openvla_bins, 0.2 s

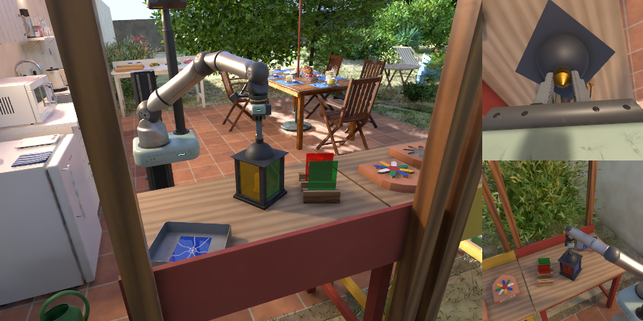R 68 -99 1143, 4 91 41, 4 -41 91, 27. Camera 649, -4 -91 -41

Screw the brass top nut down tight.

128 128 128 128 129 129 0
